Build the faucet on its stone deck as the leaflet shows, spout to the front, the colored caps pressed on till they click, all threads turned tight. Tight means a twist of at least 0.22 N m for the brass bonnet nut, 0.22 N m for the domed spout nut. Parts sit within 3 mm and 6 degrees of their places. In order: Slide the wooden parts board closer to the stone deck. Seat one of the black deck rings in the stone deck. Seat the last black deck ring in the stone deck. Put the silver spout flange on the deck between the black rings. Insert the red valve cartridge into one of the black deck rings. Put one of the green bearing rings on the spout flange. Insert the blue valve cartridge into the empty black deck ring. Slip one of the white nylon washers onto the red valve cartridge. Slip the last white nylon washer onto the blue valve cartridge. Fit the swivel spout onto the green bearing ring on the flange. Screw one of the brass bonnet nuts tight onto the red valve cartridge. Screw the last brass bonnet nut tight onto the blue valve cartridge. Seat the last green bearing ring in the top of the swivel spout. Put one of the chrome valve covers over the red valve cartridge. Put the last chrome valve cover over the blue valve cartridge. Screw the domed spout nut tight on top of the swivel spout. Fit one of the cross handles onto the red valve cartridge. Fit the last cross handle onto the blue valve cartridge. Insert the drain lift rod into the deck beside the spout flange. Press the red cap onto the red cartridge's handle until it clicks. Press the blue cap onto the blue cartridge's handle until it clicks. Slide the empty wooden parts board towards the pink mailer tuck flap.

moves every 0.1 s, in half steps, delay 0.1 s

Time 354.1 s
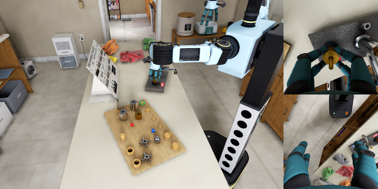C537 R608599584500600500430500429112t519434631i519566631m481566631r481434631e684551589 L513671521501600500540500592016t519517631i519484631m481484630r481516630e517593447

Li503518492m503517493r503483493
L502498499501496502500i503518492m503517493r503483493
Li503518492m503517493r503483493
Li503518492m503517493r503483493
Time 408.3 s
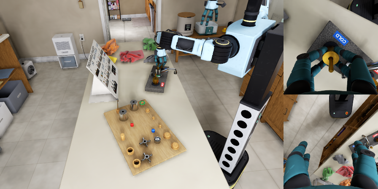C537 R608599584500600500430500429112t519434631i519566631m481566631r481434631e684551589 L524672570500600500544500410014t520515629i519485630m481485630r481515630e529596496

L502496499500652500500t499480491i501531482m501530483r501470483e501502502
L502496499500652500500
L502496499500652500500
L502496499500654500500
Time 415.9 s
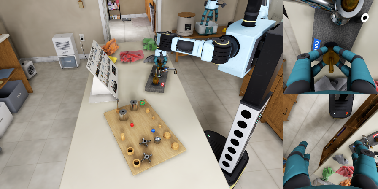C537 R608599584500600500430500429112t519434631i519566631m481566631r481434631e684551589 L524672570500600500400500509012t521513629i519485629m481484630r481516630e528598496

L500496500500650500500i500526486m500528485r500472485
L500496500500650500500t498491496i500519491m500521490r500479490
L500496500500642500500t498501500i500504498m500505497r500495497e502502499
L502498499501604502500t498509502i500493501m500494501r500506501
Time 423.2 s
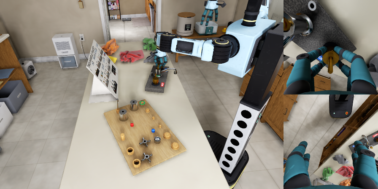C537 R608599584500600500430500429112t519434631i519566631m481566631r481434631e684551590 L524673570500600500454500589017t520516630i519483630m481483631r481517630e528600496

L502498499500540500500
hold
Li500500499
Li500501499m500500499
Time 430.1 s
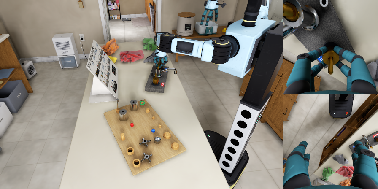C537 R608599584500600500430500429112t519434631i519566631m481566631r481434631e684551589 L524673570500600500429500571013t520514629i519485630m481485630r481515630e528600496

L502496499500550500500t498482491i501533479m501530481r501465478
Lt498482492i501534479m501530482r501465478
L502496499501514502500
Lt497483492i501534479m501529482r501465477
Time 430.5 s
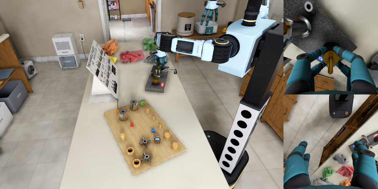C537 R608599585500600500430500429112t519434631i519566631m481566631r481434631e684550589 L524673570501600500451501587013t521513628i519484630m481486629r481515630e528600496

Li501534479m501529482r501465477
Li501534479m502529482r501465477
Lt499491497i501519492m501516493r501480491
Lt501500500i500501500m500501500r500501500
Lt500502500i500498500m500498500r500502500
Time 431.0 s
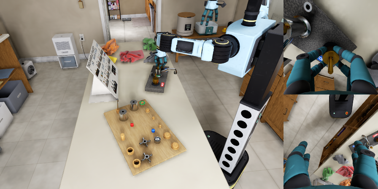C537 R608599584500600500430500429112t519434631i519566631m481566631r481434631e684550589 L524673570500600500452500588014t522513629i519483630m481486629r481516630e528599496

L500498497500504500500t499504500i500497500m500496500r500504500
Lt499504500i500497500m500496500r500503500
hold
hold
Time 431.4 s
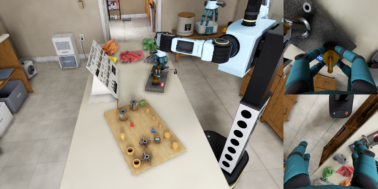C537 R608599585500600500430500429112t519434631i519566631m481566631r481434631e684550589 L524673571500600500454500589022t521517629i519479631m481482630r481520630e528599496

hold
L500490497i500501500
L500474497
L502448499
L502420499
L502408499
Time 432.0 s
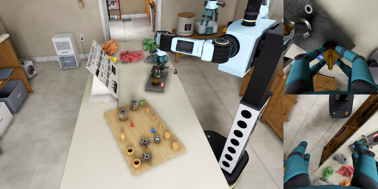C537 R608599585500600500430500429112t519434631i519566631m481566631r481434631e684550589 L524670570500600500454500589023t521518629i519479631m481481630r481520631e528598495

L502412496t499502501i500499500m500498500r500502500
L500432497t498504501i500498500m500497500
L500458497t498504501m500497501r500502500
Lt498503501i500498500r500502500e504486505
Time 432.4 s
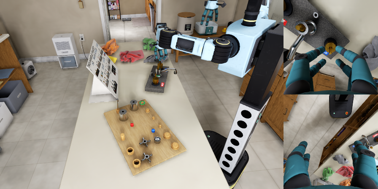C537 R608599585500600500430500429112t519434631i519566631m481566631r481434631e684550589 L524658571500600500454500589024t521519630i519479631m481480630r481521631e527592494

Lt499502501m500498501
hold
hold
hold
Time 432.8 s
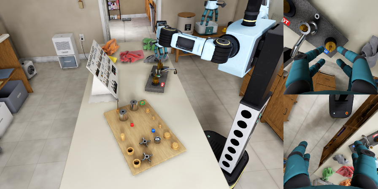C537 R608599585500600500430500429112t519434631i519566631m481566631r481434631e684550589 L524654571500600500454500589030t519523631i519477631m481477631r481523631e527591494

L496498483500488500500
L490496466500470500500
L479496437500442500500
L469496411500418500500
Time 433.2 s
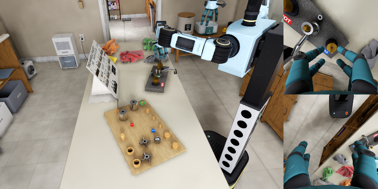C537 R608599585500600500430500429112t519434631i519566631m481566631r481434631e684550589 L524654568500600500447500585030t519523631i519477631m481477631r481523631e526590492

L461498389500400500500e456488398
L458500379500388500500e461486392
L457500374499384498500e469486385
L457498374499382498500
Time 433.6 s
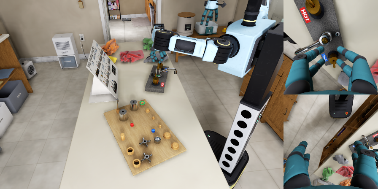C537 R608599584500600500430500429112t519434631i519566631m481566631r481434631e684551589 L517654552499600501411499546030t519523631i519477631m481477631r481523631e520588478

L457498374499382498500
L457500374499380498500
L457500374499380498500
L457500374499380498500e507506387
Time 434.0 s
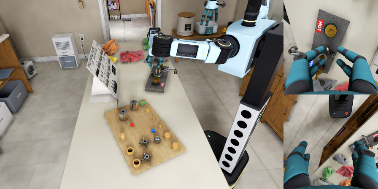C537 R608599584500600500430500429112t519434631i519566631m481566631r481434631e684551589 L511654535500600501400500491030t519523631i519477631m481477631r481523631e517588459

L457500374499382498500e516506385
L457500374499382498500
L457500374499382498500
L456500375497380500500
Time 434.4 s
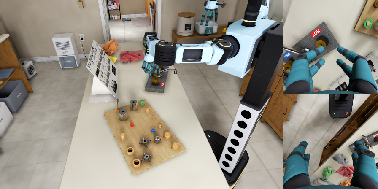C537 R608599584500600500430500429112t519434631i519566631m481566631r481434631e684551589 L505654515500600501426501433030t519523631i519477631m481477631r481523631e518589440

L457500374497380500500
L457500374497380500500
L457506374498382501500
L458520379498384501500
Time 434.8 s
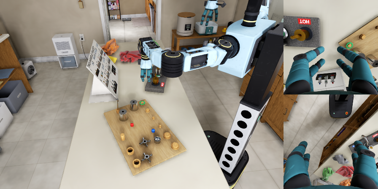C537 R608599584500600500430500429112t519434631i519566631m481566631r481434631e684551589 L497654496500600501482501402030t519523631i519477631m481477631r481523631e524593424

L463546390498396501500
L470570408499412498500
L480586436500440500500
L488590461500464500500
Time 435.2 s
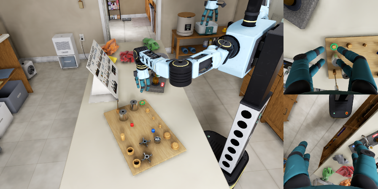C537 R608599584500600500430500429112t519434631i519566631m481566631r481434631e684551589 L490661476500600500544500410030t519523631i519477631m481477631r481523631e531597413

L495572481498482501500
L501548492
L503526497
hold
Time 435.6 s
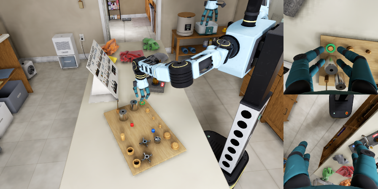C537 R608599584500600500430500429112t519434631i519566631m481566631r481434631e684551589 L489673473501600500554500416030t519523631i519477631m481477631r481523631e532598412

L503504500
hold
hold
hold
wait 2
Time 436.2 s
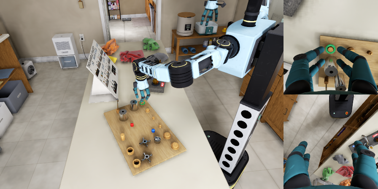C537 R608599584500600500430500429112t519434631i519566631m481566631r481434631e684551589 L489674473500600500554500416030t519523631i519477631m481477631r481523631e532599413

L504498502
hold
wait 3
L503522500
L504546502
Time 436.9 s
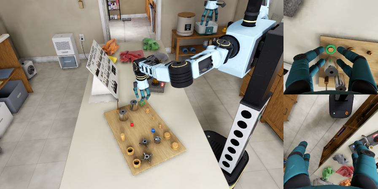C537 R608599584500600500430500429112t519434631i519566631m481566631r481434631e684551589 L490674473500600500554500416030t519523631i519477631m481477631r481523631e532599413

L504558502
L503552500
L503534500
hold
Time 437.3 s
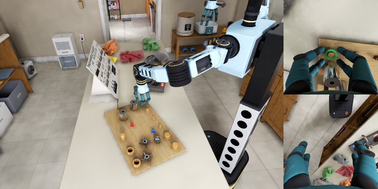C537 R608599584500600500430500429112t519434631i519566631m481566631r481434631e684551589 L490681474500600500554499416030t519523631i519477631m481477631r481523631e530599415

hold
Lt500494500i500505500m500506500r500495500
Lt500498500i500501500m500502500r500499500
Lt500495499i500507499m500507498r500493499
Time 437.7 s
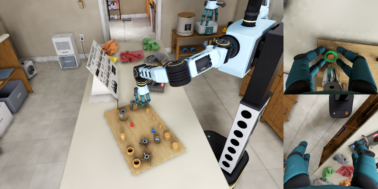C537 R608599584500600500430500429112t519434631i519566631m481566631r481434631e684551589 L490684473500600500554500416029t519522631i519477631m481478631r481523631e530599415

Lt500495500i500504500m500505500r500496500
hold
Lt500496501i500503501m500503501r500497501
Lt500497500i500504501m500504501r500497501
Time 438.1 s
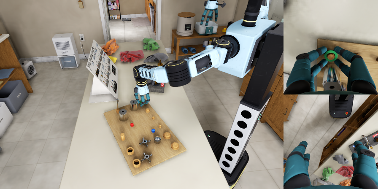C537 R608599584500600500430500429112t519434631i519566631m481566631r481434631e684551589 L490684473500600500554500416017t519515631i519483631m481484631r481518631e530599415

Li500504500m500503500r500496500
Lt500498499i500502499m500502499r500498499
Lt500496499i500504498m500505498r500495498
hold
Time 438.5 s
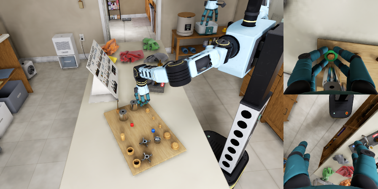C537 R608599584500600500430500429112t519434631i519566631m481566631r481434631e684551589 L490684473500600500554500416012t519513631i519485631m481486631r481516631e530599415

L502484499t500497499m500505498
L503468500
L501446502
L505430506
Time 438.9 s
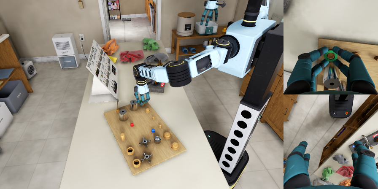C537 R608599584500600500430500429112t519434631i519566631m481566631r481434631e684551589 L490681474500600500554500416010t519512631i519486630m481487630r481515631e530599415

L511410522500502500500
L520400543500504500500t499497499i500504499r500496499
L532406572500506500500i500505498m500505498r500495498
Re497500503 L542424600500506500500t499496498i500506498m500506498r500494498e463474552
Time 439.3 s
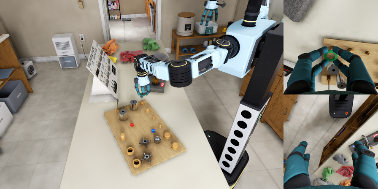C537 R608599584500600500430500429112t519434631i519566631m481566631r481434631e684551589 L491670476500600500553500415010t519512631i519486630m481487630r481515631e531598413

L552446621500506500500e452464577
L555460631500508500500i500505498e448462591
L558470634500508500500t500497499i500504498m500505498r500496498
L560474637500508500500i500505498m500506498r500495498
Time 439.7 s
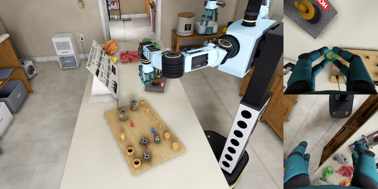C537 R608599584500600500430500429112t519434631i519566631m481566631r481434631e684551589 L497659494500600500550500414008t519511630i519487630m481487630r481514630e525594423

L560476637500508500500
L562476639502508499500
L562476639502508499500e480470629
L560476637502508499500
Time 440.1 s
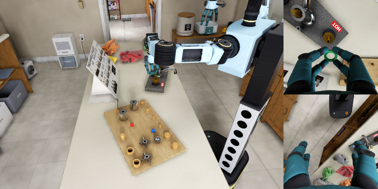C537 R608599584500600500430500429112t519434631i519566631m481566631r481434631e684551589 L507655518500600499546499411009t519512630i519487630m481487630r481514630e518589441

L558480634503508500500
L553486625503508500500
L544510599
L531532568503504500500
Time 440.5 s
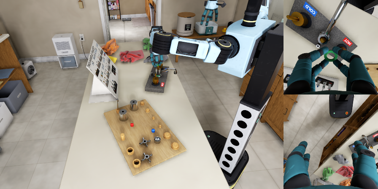C537 R608599585500600500430500429112t519434631i519566631m481566631r481434631e684551589 L516652539500600499542499409008t519511630i519487630m481488630r481514630e517585461

L518540537
L507534515
L503520503i500503499m500504498r500496499
L502512499t499498500i500502500m500503499r500498500
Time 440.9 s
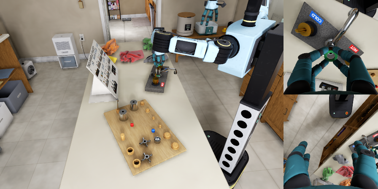C537 R608599585500600500430500429112t519434631i519566631m481566631r481434631e684551589 L519658546500600500541500409008t519511630i519487630m481488630r481514630e518588470

hold
Lr500497499
Lt500497499
hold
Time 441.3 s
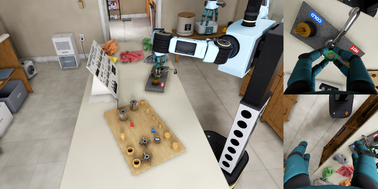C537 R608599584500600500430500429112t519434631i519566631m481566631r481434631e684551589 L519659546500600500541500409010t519512631i519486630m481487631r481514631e518588470

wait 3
L500500497
hold
hold
L500506497
L500512497
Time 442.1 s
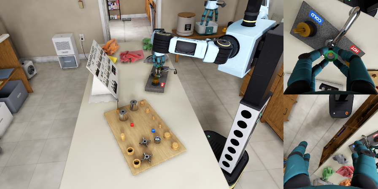C537 R608599584500600500430500429112t519434631i519566631m481566631r481434631e684551589 L519659545500600500541500409009t519512631i519486631m481487631r481514630e518588470

L500520497
L502522499
L502524499
L502522499t500498499m500503499r500498499e501506507
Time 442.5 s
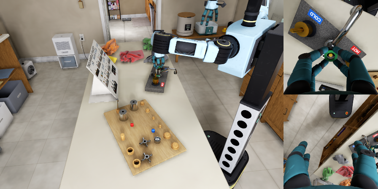C537 R608599584500600500430500429112t519434631i519566631m481566631r481434631e684551589 L518661545500600500541500409009t519512631i519486631m481487631r481514630e518590470

L500516497t500499500i500501500m500501500r500499500e501502507
Lt500501500i500499500m500499500r500501500
Lt500503500i500497500m500497500r500503500
Lt500506500i500495500m500495500r500505500
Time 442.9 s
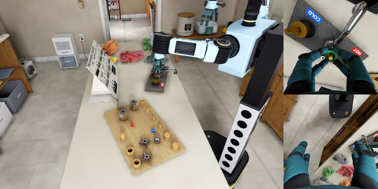C537 R608599584500600500430500429112t519434631i519566631m481566631r481434631e684551589 L518664545500600500541500409010t519512631i519486631m481486631r481515631e518590471

L502500499t500511500i500491500m500491500r500509500
Lt499510500i500494500m500493500r500505500
Lt499505500m500496500
L502496499
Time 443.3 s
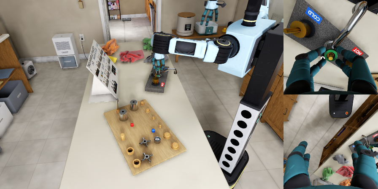C537 R608599584500600500430500429112t519434631i519566631m481566631r481434631e684551589 L518665545500600500541500409027t519522631i519479631m481479631r481522631e518590471

L502482499t500499500
L502466499t500499500
L502450499
L502446499
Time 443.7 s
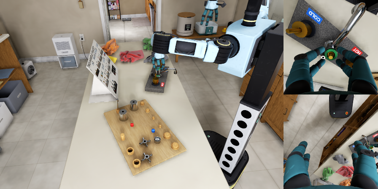C537 R608599584500600500430500429112t519434631i519566631m481566631r481434631e684551589 L518663545500600500541500409029t518523631i519478631m481478631r481522631e518589471

L500458497
hold
L500490497
hold
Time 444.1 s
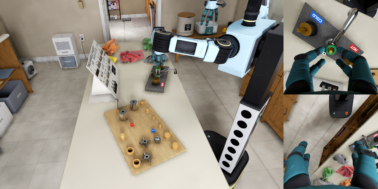C537 R608599584500600500430500429112t519434631i519566631m481566631r481434631e684551589 L518656545500600500541500409028t518522631i519478631m481478631r481522631e518587470

hold
hold
L497486490500502500500t500508500i500492500m500492500r500508500
L491474476500506500500
L473474447500510500500
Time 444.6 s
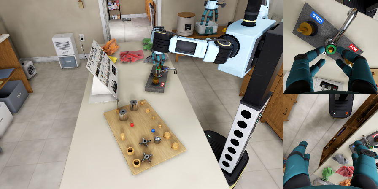C537 R608599584500600500430500429112t519434631i519566631m481566631r481434631e684551589 L518655545500600500541500409031t518524631i519477631m481477631r481523631e518587470

L459482420500516500500e493494423
L444492393500522500500e495498400
L437498381499524498500
L433500373499526498500
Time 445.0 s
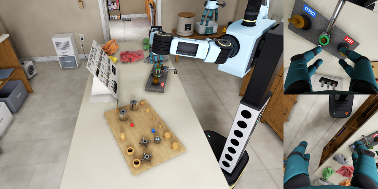C537 R608599585500600500430500429112t519434631i519566631m481566631r481434631e684551589 L513652535500600500534501406044t518530631i519470631m481470631r481529631e517586459

L432500372499526498500
L432500369500528500500
L432498369498526501500
L432500369498526501500
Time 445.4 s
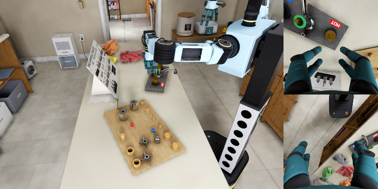C537 R608599584500600500430500429112t519434631i519566631m481566631r481434631e684551589 L503652518500600501522501402044t518530631i519470631m481470631r481530631e518588440

L430500370497526500500
L430500370497528500500
L430498370497528500500
L432498369498528501500
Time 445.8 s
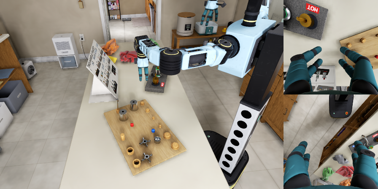C537 R608599584500600500430500429112t519434631i519566631m481566631r481434631e684551589 L491652495501600501506501400044t518530631i519470631m481470631r481530631e524592426

L432500369498526501500
L432500369498526501500
L430500370498526501500
L430500370498526501500
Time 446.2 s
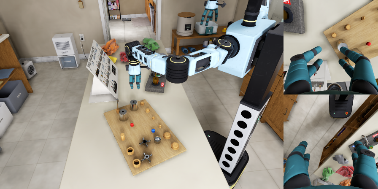C537 R608599584500600500430500429112t519434631i519566631m481566631r481434631e684551589 L480652475501600501491501400044t518530631i519470631m481470631r481530631e529595416

L432502372498526501500
L437518378498524501500
L443538391497522503500
L457562418497516503500
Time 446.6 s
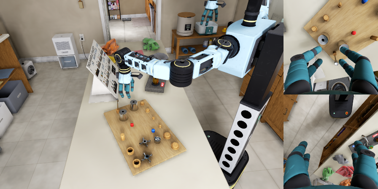C537 R608599584500600500430500429112t519434631i519566631m481566631r481434631e684551589 L469653455501600501477501403044t518530631i519470631m481470631r481530631e532597412

L473576447497512503500
L488568473
L495548488
L500526497
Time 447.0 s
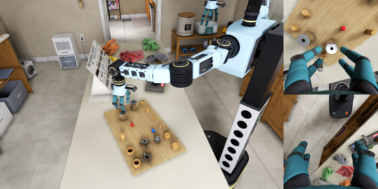C537 R608599584500600500430500429112t519434631i519566631m481566631r481434631e684551589 L463663444501600500469500405044t518530631i519470631m481470631r481530631e532597412

hold
L503504500
hold
hold
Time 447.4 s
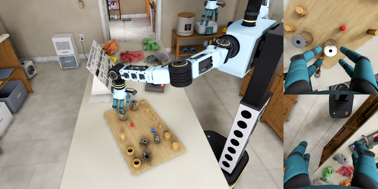C537 R608599584500600500430500429112t519434631i519566631m481566631r481434631e684551589 L463667444500600500469500405044t518530631i519470631m481470631r481530631e532598413

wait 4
L504496502
hold
hold
hold
L503522500
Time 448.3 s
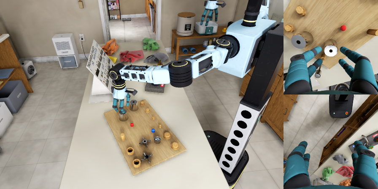C537 R608599584500600500430500429112t519434631i519566631m481566631r481434631e684551589 L463667444500600500469500405044t518530631i519470631m481470631r481530631e532598413

L501544502
L503558500
L502552499
L503534500
